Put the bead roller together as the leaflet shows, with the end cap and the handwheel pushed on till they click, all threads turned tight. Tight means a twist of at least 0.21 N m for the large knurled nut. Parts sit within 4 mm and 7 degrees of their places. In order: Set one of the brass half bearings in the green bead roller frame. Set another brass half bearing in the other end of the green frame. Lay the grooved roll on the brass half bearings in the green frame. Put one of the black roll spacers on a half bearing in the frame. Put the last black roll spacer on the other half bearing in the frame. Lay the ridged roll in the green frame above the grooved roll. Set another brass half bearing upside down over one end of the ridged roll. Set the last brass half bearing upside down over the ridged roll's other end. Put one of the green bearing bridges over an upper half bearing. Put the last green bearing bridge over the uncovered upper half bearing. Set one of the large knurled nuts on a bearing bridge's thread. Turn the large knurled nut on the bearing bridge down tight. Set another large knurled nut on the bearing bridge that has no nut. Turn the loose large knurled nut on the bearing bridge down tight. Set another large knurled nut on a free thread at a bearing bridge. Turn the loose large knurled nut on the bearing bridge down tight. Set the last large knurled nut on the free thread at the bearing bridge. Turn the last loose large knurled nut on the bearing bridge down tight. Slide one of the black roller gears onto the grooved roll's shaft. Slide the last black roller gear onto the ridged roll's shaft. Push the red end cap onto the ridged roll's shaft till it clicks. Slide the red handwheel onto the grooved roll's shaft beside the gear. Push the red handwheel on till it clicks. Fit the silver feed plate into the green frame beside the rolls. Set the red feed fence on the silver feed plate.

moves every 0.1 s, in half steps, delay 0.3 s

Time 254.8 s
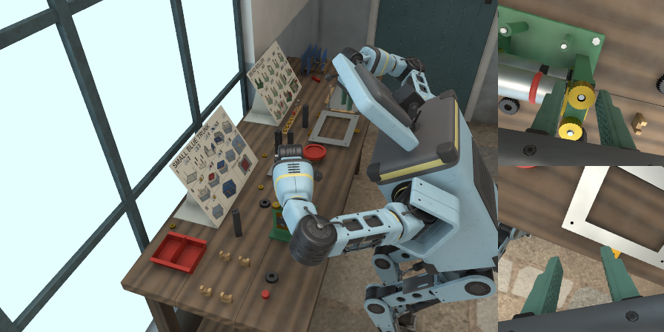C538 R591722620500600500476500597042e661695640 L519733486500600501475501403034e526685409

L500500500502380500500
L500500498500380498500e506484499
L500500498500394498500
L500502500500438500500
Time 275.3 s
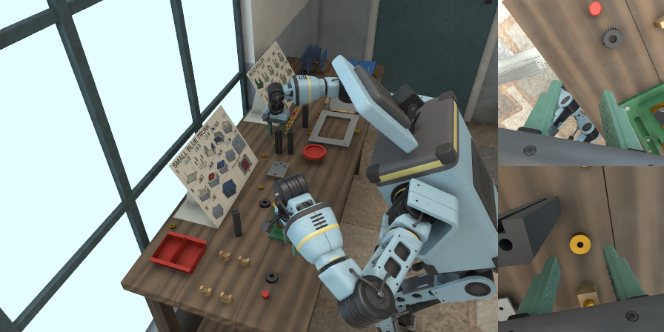C538 R517757626500600500408500539048e594701622 L515722435500600500462500592042e551699374

R500544500
R500538500
R500532500e498506498
R500522500e498502498
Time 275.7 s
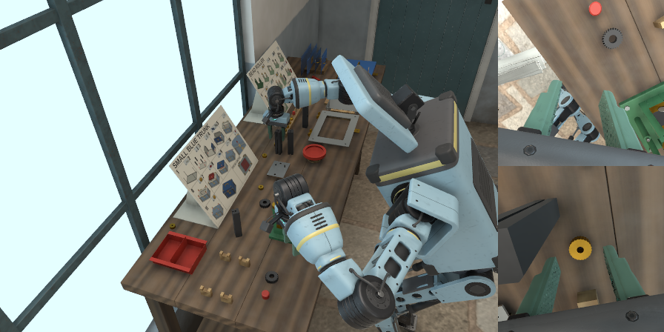C538 R517762626500600500408500539048e594703622 L515722435500600500462500593042e551699374

hold
hold
hold
R500500500500500500468
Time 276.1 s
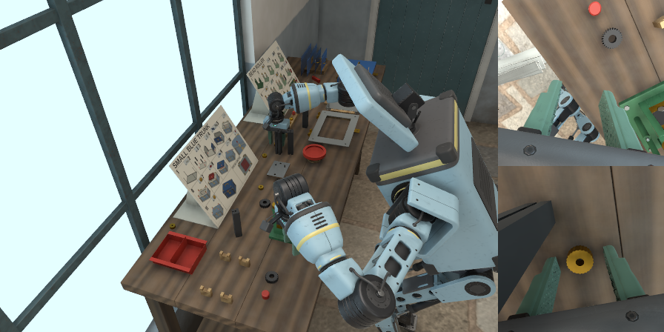C538 R517769626500600500408500539048e594705622 L515722435500600500462500593042e551699374

hold
hold
hold
hold
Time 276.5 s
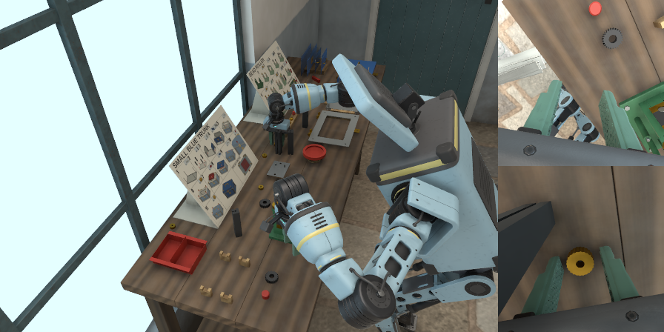C538 R517769626500600500408500539027e594705622 L515722435500600500462500593042e551699374

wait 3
R500468500500496500500
R502432500500490500500
R500396500500472500500
R501380496500454500500
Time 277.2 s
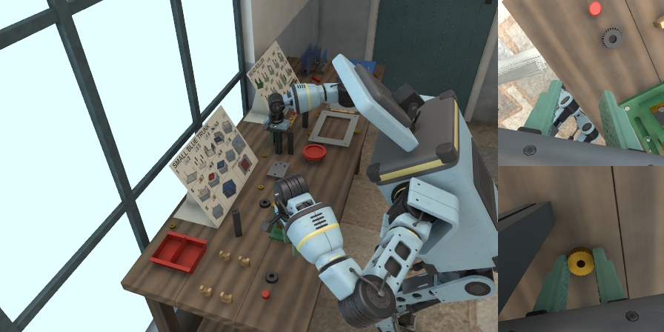C538 R517767626500600500407500537026e594704622 L515722435500600500462500593042e551699374

R501374476500440500500
R504388452502430498500
R502416417502422498500
R504444389500416500500
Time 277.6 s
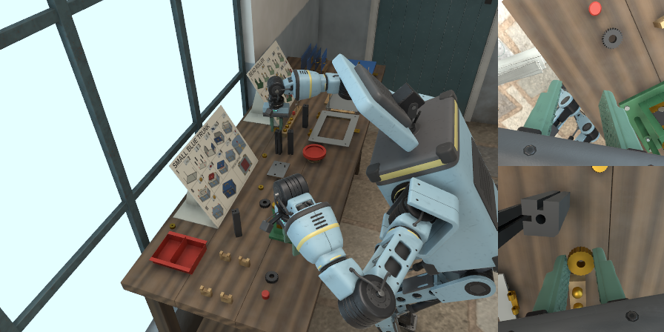C538 R517743624500600500400500508026e594694621 L515722435500600500462500593042e551699374

R505466373500410500500
R506480369500408498500e481482474
R506488367500406498500
R506486367500406500500
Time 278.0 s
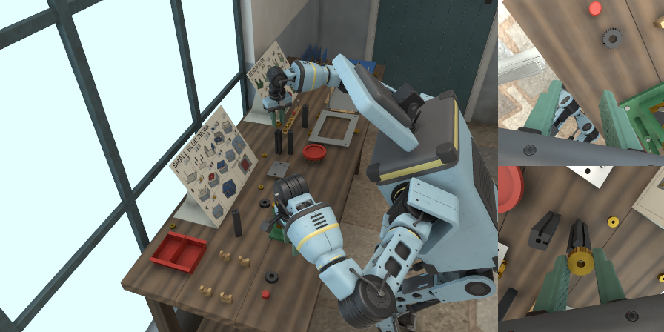C538 R518730605500600501411500455026e593688619 L515722435500600500462500593042e551699374

R506486367498406500500
R506488369498408498500
R506488369500410500500
R506486367500416500500e457486428
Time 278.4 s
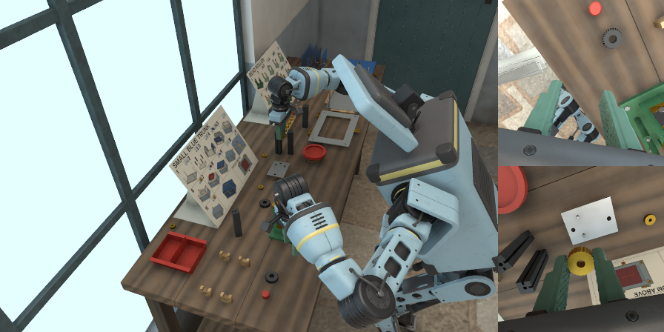C538 R519726573500600501470501405026e585685610 L515722435500600500462500593042e551699374

R506486367500422500500e460486423
R506488371500430500500e460490414
R505500383500442500500e467496420
R504512401500454500500
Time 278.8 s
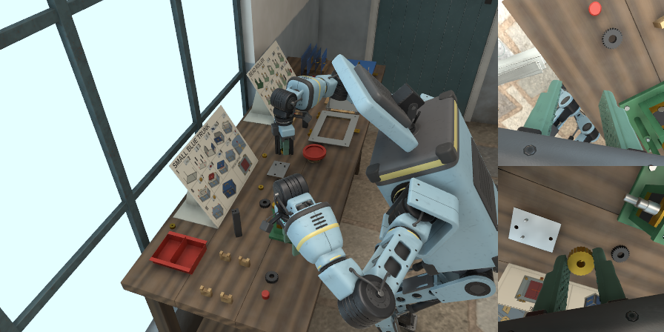C538 R520723548500600501525501403026e578683599 L515722435500600500462500593042e551699374

R502528441498470500500
R500540478498486500500
R500530498
R500512502500498502500
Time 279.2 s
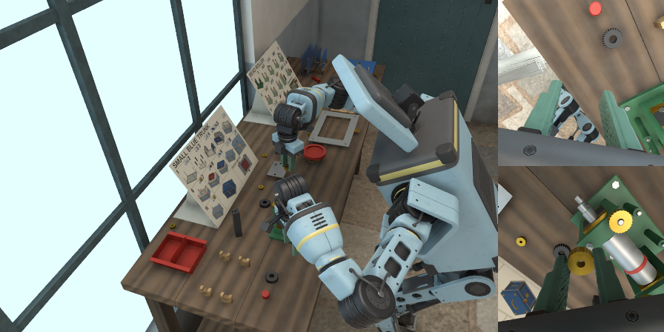C538 R521725523500600501563501423026e570684580 L515722435500600500462500593042e551699374

R500502500
R500502500500500500500
hold
R500500500
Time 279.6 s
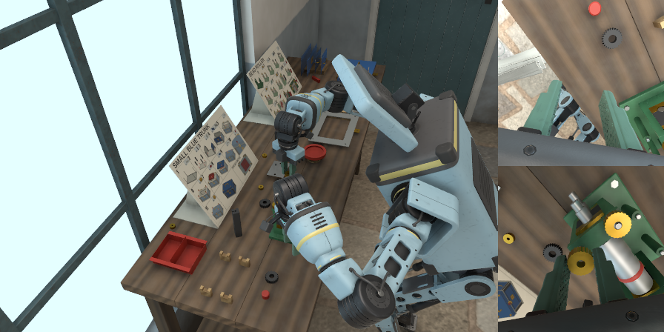C538 R521730523500600501565501424026e570686581 L515722435500600500462500593042e551699374

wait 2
R500502500
R502506500
R502510500
R500512500
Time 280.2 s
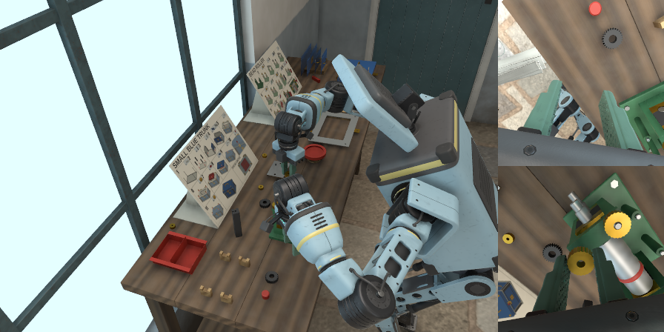C538 R521730523500600501565500424026e570686581 L515722435500600500462500593042e551699374

R500512500
R500510500
R500510500
R500512500
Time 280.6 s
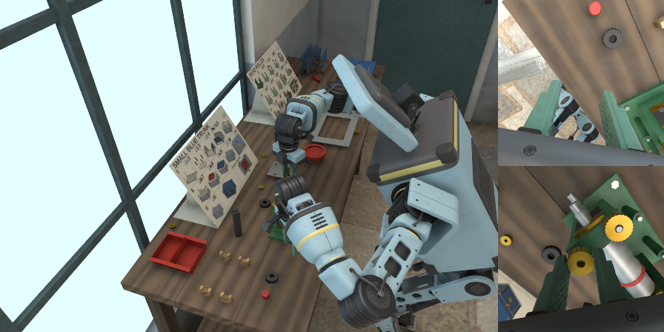C538 R521732523500600501565500424026e570687582 L515722435500600500462500593042e551699374

R500510500
hold
hold
R500504500500550498500
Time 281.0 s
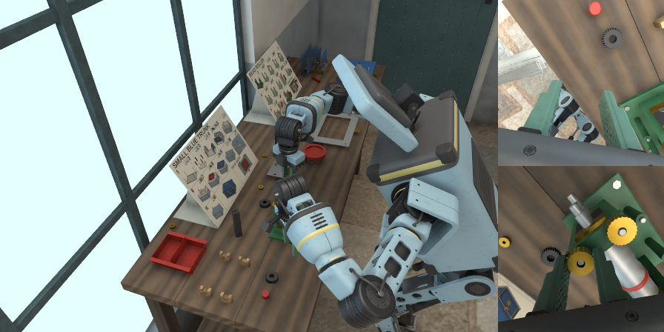C538 R521734523500600500565500424026e570688582 L515722435500600500462500593042e551699374

R500504500498600498500
R500504500498620500500
R500504500500620500500
R500504500500620498500e504484499
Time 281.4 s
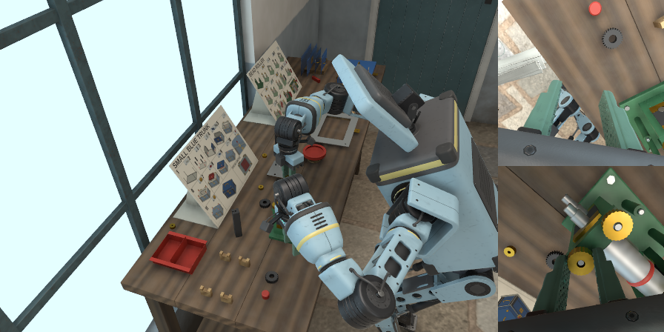C538 R521734523500600500534500406026e570688582 L515722435500600500462500593042e551699374

R500504500500622500500
R500504500500622500500
R500504500500622500500
R500504500500622500500e506482499
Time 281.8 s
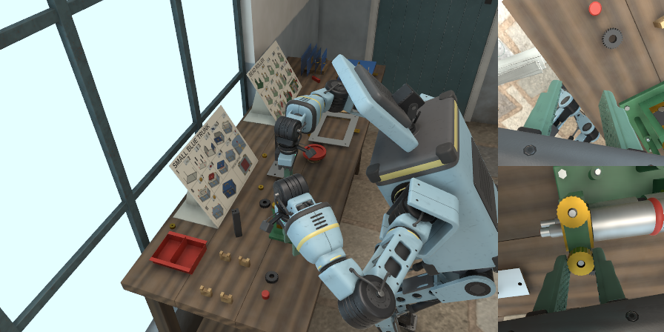C538 R521734523500600500459500409026e570686582 L515722435500600500462500593042e551699374

R500504500500622500500
R500504500500622500500
R500504500500620500500
R500504500500622500500e507478495
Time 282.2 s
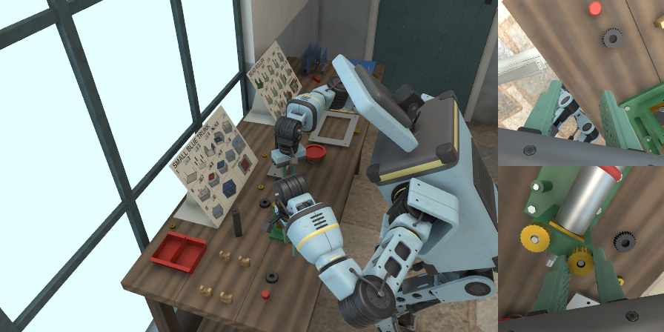C538 R521734523500600500401500487026e571681581 L515722435500600500462500593042e551699374

R500504500500622500500
R500504500500622500500
R500504500500622500500
R500504500500622500500e508474489
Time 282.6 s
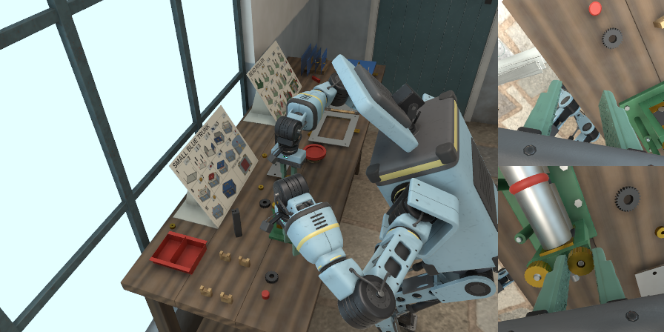C538 R521734523500600500420500561026e572678581 L515722435500600500462500593042e551699374

R500504500500622500500
R500504500500620500500
R500504500500620500500
R500504500500622500500
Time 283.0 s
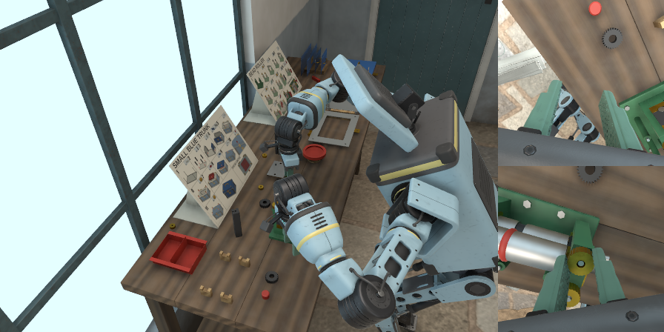C538 R521734523500600501509499600026e574672578 L515722435500600500462500593042e551699374

R500504500500620500500e510472482
R500504500500620500500
R500504500500620500500
R500504500500620500500
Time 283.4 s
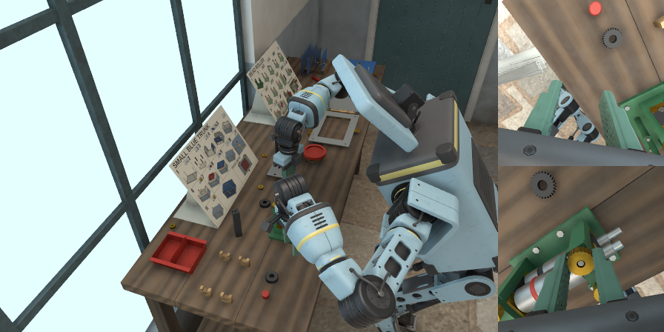C538 R521734523500600501584500555026e576667575 L515722435500600500462500593042e551699374

R500504500500612500500
R500504500500570500500
R500504500500526500500
hold
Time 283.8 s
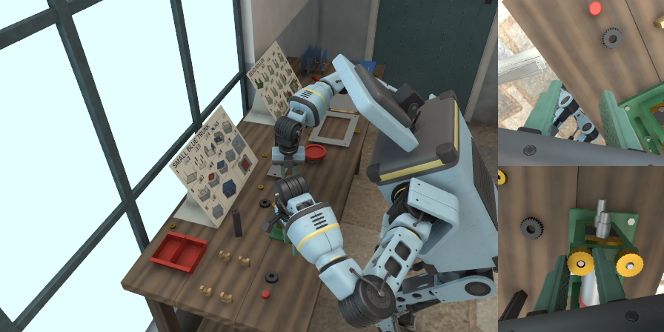C538 R521734523500600501596500471026e578661571 L515722435500600500462500593042e551699374

R500504500500500500500
R500500500
hold
hold
hold
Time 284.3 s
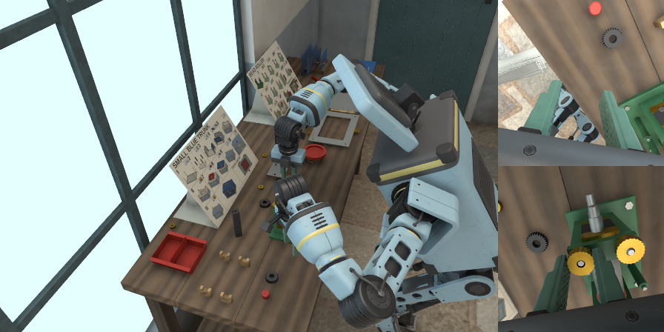C538 R521734523500600501592500460026e579661570 L515722435500600500462500593042e551699374

R500500500500500500510
R500500500500500500508
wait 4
R500500500500496500500
R500500500500460500500
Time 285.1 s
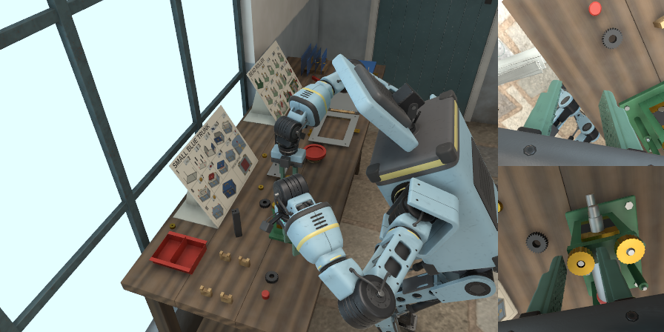C538 R521734523500600501592500460034e579661570 L515722435500600500462500593042e551699374

R500500500500412500500
R500502500500386500500
R500500500500380500500
R500500500500380500500
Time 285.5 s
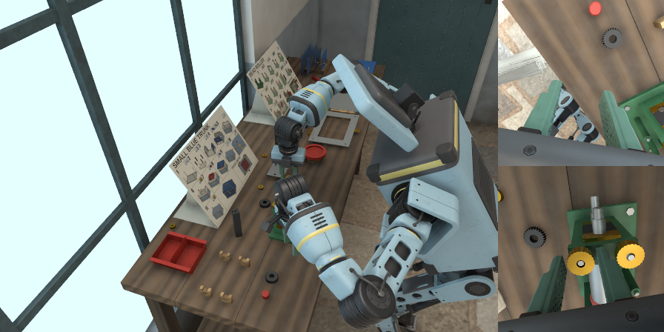C538 R521734523500600501598500480034e578661571 L515722435500600500462500593042e551699374

R500500500500380500500
R500500500500380500500e493520513
R500500500500380500500
R500500500500380500500
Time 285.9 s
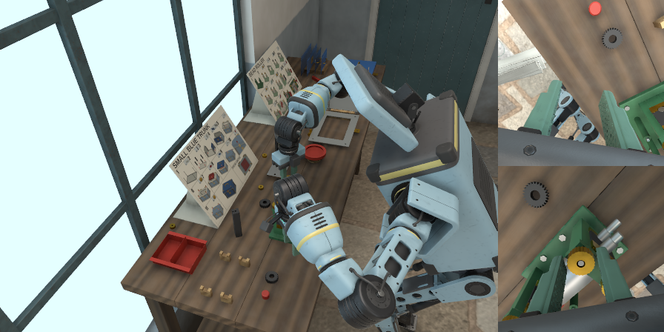C538 R521735523500600501577500563034e576668576 L515722435500600500462500593042e551699374

R500502500500380500500
R500500500500380500500
R500500500500380500500
R500500500500380502500e496514507
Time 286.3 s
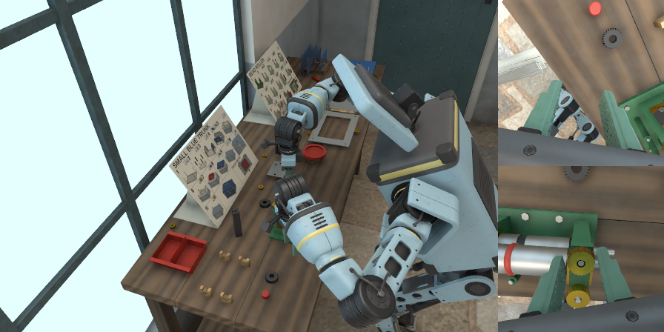C538 R521734523500600500498500600034e574673579 L515722435500600500462500593042e551699374

R500500500500380500500
R500500500500380500500
R500500500500380500500
R500500500500380500500
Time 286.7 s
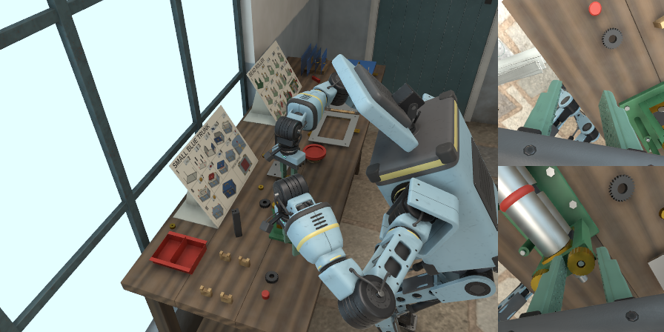C538 R521735523499600500421499561034e573678581 L515722435500600500462500593042e551699374

R500500500500378500500
R500502500500378500500e496514501
R500500500500380500500
R500500498500380500500
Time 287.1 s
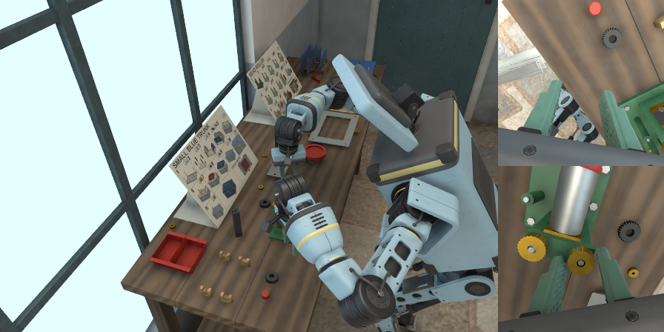C538 R521734523500600500406500466034e571683582 L515722435500600500462500593042e551699374

R500500498500380500500
R500500500500380500500
R500500500500380500500e498510500
R500500500500380500500
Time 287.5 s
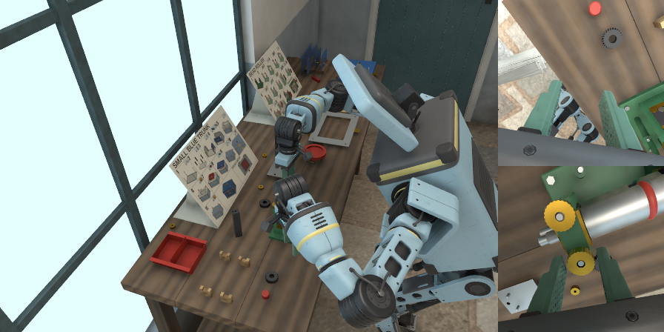C538 R521735523500600500458500409034e570686582 L515722435500600500462500593042e551699374

R500500500500382500500
R500502500500420500500
R500504500500468500482
hold
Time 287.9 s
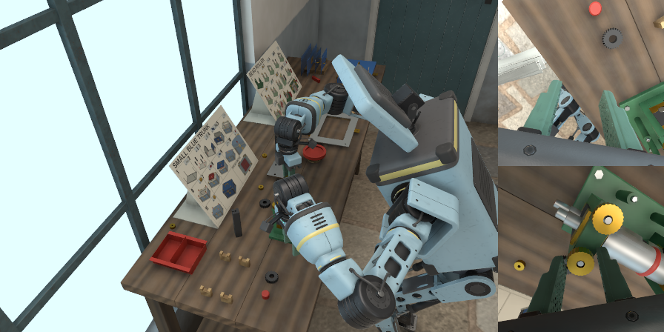C538 R521735523501600500553500415034e569689582 L515722435500600500462500593042e551699374

hold
R500500500500500500500
R500500500500502500500
R500500500500540500500
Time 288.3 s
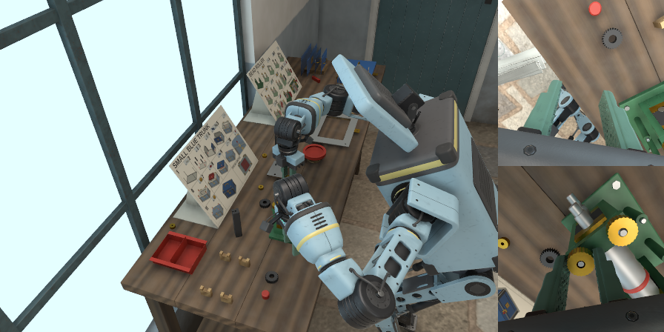C538 R521735523501600500565500424027e569690582 L515722435500600500462500593042e551699374

R500502500500588500500e504484501
R500502500500614500500
R500502500500620500500
R500502500500620500500
R500502500500620500500
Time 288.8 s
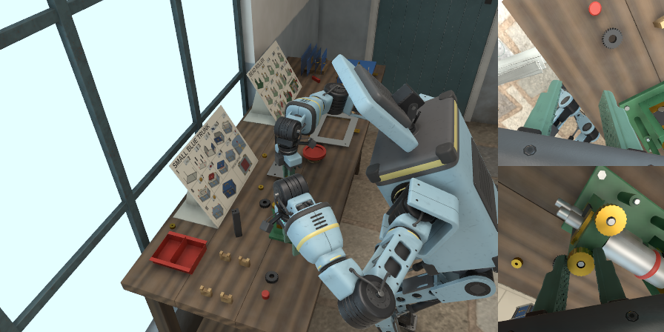C538 R521735523501600500528500404027e570688582 L515722435500600500462500593042e551699374

R500502500500620500500
R500502500500620500500
R500502500500620500500e505478497
R500502500500620500500
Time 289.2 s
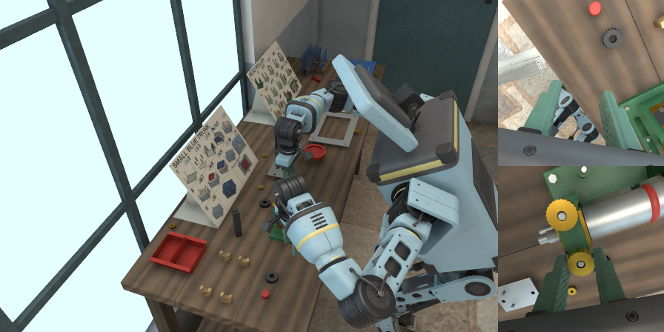C538 R521735523500600500434500425027e570685582 L515722435500600500462500593042e551699374

R500502500500620500500
R500502500500620500500
R500502500500620500500
R500502500500622500500
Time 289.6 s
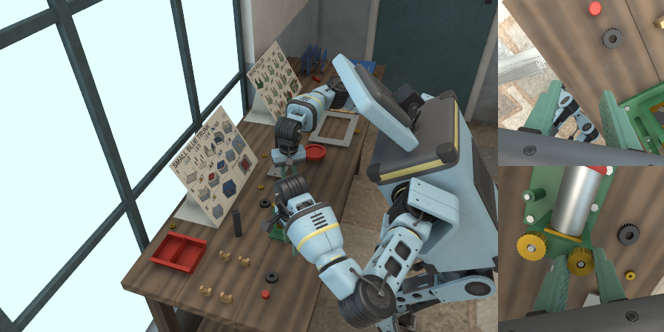C538 R521735523500600500400500494027e571682582 L515722435500600500462500593042e551699374

R500502500498620500500e507478495
R500502500500620500500
R500502500500620500500
R500502500500622500500
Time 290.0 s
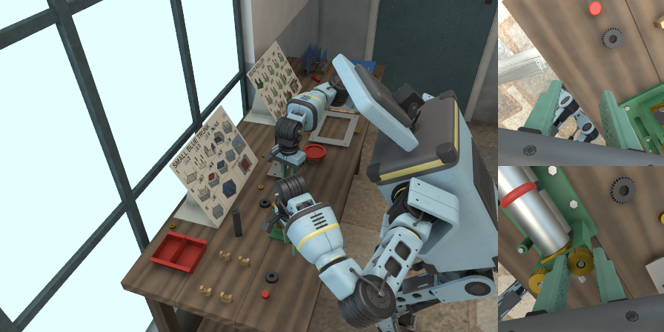C538 R521735523499600500441500581027e573677581 L515722435500600500462500593042e551699374

R500502500500622500500
R500502500500620500500e509474487
R500502500500620500500
R500502500500620500500
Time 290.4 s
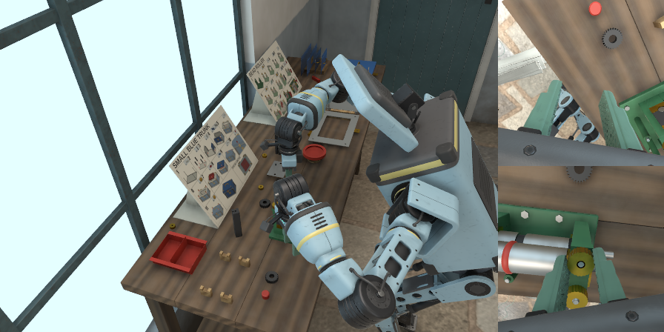C538 R521735523499600501527499596027e574673579 L515722435500600500462500593042e551699374

R500502500498620500500
R500502500498620500500e512472482
R500502500500620500500
R500502500500618500500
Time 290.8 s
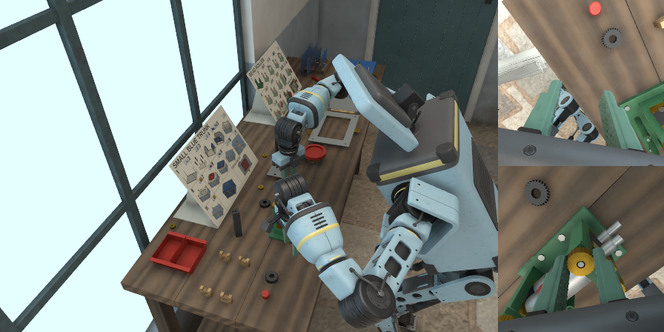C538 R521735523500600501592500539027e576667576 L515722435500600500462500593042e551699374

R500502500500580500500
R500502500500532500500
hold
R500502500500500500500
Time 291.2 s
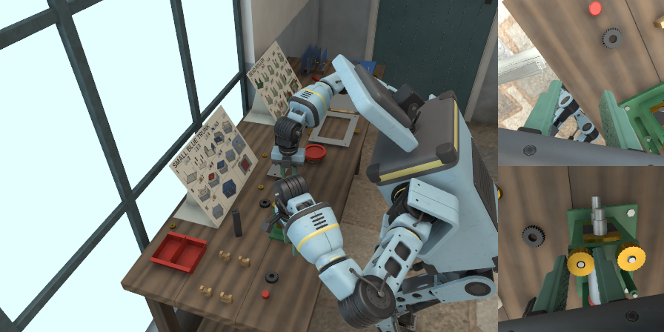C538 R521735523500600500593500463027e578662572 L515722435500600500462500593042e551699374

R500502500500500500510
R500502500500500500507
R500500500500496500500
R500498498500458500500
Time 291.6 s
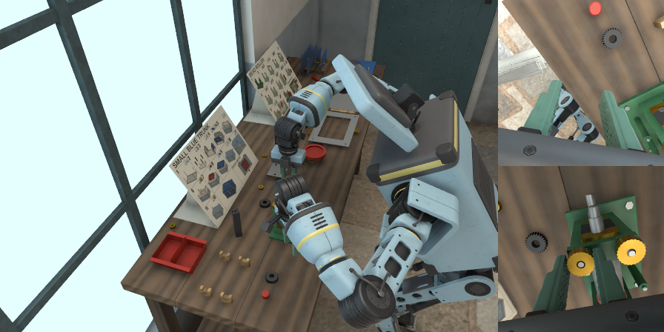C538 R521735523500600500592500460033e578662571 L515722435500600500462500593042e551699374

R500496498500412500500
R500498502500386500500
R500498502500380500500
R500500500500380500500
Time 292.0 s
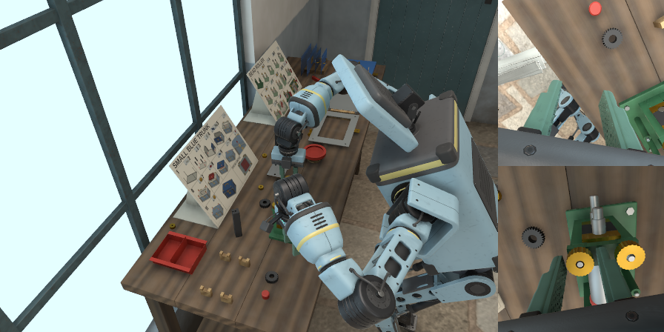C538 R521735523500600500600500491034e577664573 L515722435500600500462500593042e551699374

R500500500500380502500e491520513
R500500500500380502500
R500500500500378500500
R500500500500380500500
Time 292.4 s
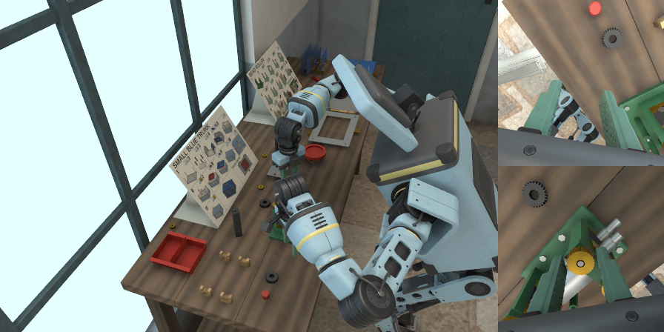C538 R521735523500600500577499563034e575669576 L515722435500600500462500593042e551699374

R500500500500380500500
R500500500500380500500
R500500500500380500500e495516505
R500500500500380502500
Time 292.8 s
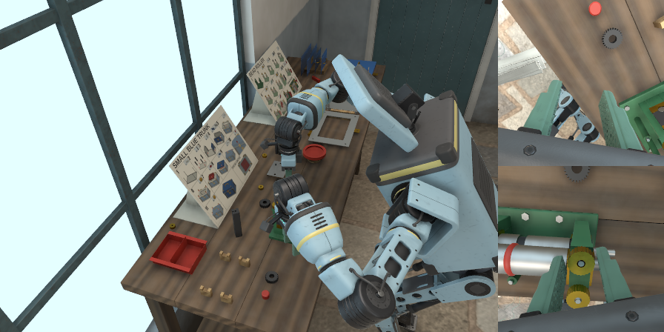C538 R521735523500600500487500599034e573675580 L515722435500600500462500593042e551699374

R500500500500380502500
R500502500500380500500
R500500500500380500500
R500500500500380500500e496512501
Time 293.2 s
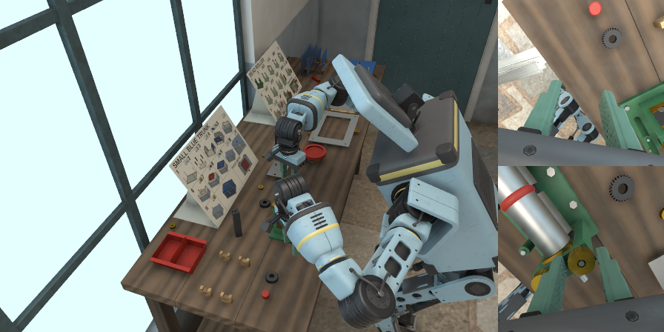C538 R521735523499600500421500561034e572678581 L515722435500600500462500593042e551699374

R500500500502380500500
R498500500500380500500
R500502500500380500500
R500500500500380500500
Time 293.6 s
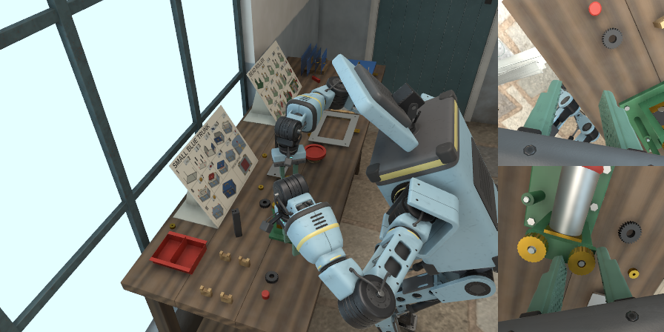C538 R521735523500600500406500466034e571683582 L515722435500600500462500593042e551699374

R500500500500380500500
R500500500500380500500
R500500498500378500500e500504500
R500500500500378500500
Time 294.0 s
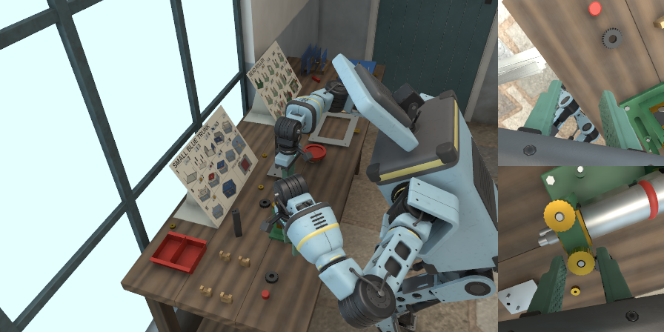C538 R521735523500600500468500405034e570687582 L515722435500600500462500593042e551699374

R500500500500384500500
R500502500500420500500
R500502500500466502482
R500502500
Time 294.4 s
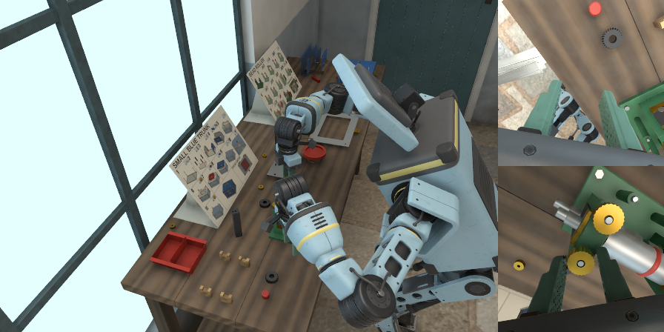C538 R521735523501600500553500415034e569689582 L515722435500600500462500593042e551699374

R500502500
hold
R500502500500504500500
R500502500500542500500
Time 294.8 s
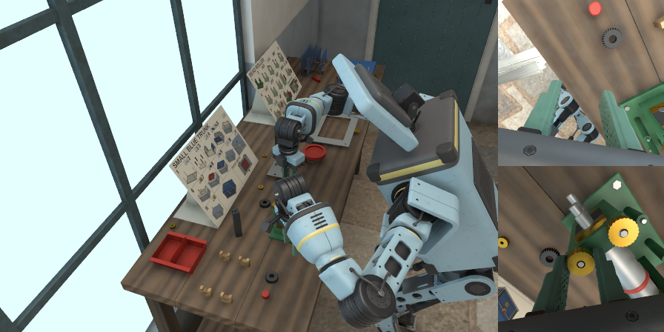C538 R521735523500600500565500424027e569690582 L515722435500600500462500593042e551699374

R500502500500588498500
R500502500500614498500
R500502500500620500500
R500502500500620500500e504486501
R500502500500620500500
